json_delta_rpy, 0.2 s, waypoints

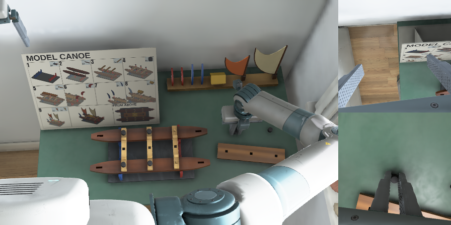R 478 -471 13, 0 1 -100, -9 -100 -1, 15. L 711 217 359, 0 0 -100, 0 -100 0, 128. Base. Camera -23 -158 1362, 41 -6 -91, -15 -99 0

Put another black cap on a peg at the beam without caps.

{"right": {"position": {"x": -0.4, "y": 0.8, "z": 3.3}, "grip": 0.00}, "left": {"position": {"x": 0.0, "y": -0.1, "z": 0.0}}, "base": {"forward": 0.1, "left": 0.1, "turn_left": 0.0}}
